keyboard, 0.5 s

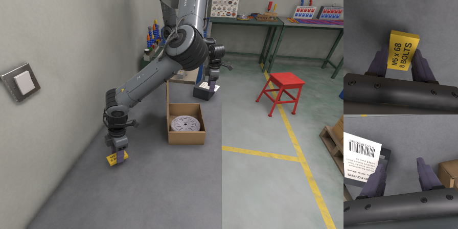R 232 546 954, 0 100 1, -5 1 -100, 60. L -230 628 512, -14 98 -11, 58 -1 -82, 44. Base. Camera 671, 0 62 78, 100 0 0

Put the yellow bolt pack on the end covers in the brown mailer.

L> d10 r17 s9 e1 x3
